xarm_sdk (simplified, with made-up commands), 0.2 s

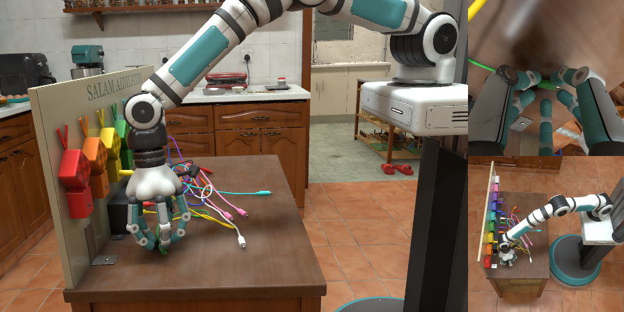R 674 267 828, -7 14 -99, 21 97 12, 33, tips 0 -25 147, 23 -7 146, 14 19 146, -14 20 146, -23 -7 146. Base. Camera 515 908 1184, 1 -96 -28, -100 0 -4
arm.set_servo_cartesian([673.9, 267.5, 827.7, 172.9, -5.4, 168.5])
arm.set_gripper_position(176)
arm.move_thumb(0.0, -24.8, 146.5)
arm.move_index(23.0, -7.4, 146.4)
arm.move_middle(14.0, 19.4, 146.2)
arm.move_ring(-14.3, 19.8, 146.4)
arm.move_little(-23.3, -7.4, 146.3)
base.move(0.0, 0.0, 0.0)

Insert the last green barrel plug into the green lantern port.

arm.set_servo_cartesian([673.4, 266.8, 818.4, 173.0, -5.3, 168.4])
arm.set_gripper_position(174)
arm.move_thumb(0.0, -25.2, 146.5)
arm.move_index(23.1, -7.6, 146.4)
arm.move_middle(13.7, 18.8, 146.5)
arm.move_ring(-13.9, 19.6, 146.3)
arm.move_little(-23.5, -7.4, 146.3)
base.move(0.1, 0.1, 0.0)
